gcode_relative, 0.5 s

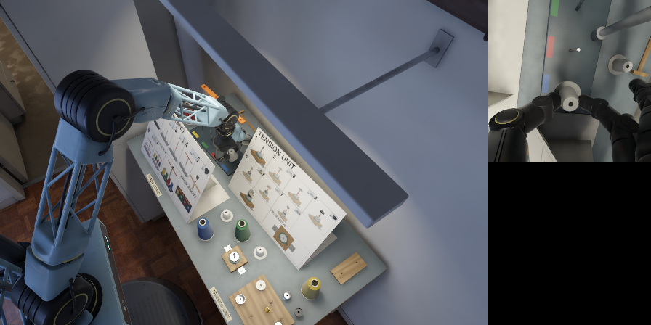R 690 340 917, 12 13 -98, 94 30 16, 22, tips 0 -24 175, 30 95 176, 0 21 178, -30 95 176. Base. Camera 419 -375 1982, 23 51 -83, 90 -44 -2

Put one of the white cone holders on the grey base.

G91 G1 X-0.1 Y-0.7 Z-37.5 A0.0 B0.0 C0.0 S7.4
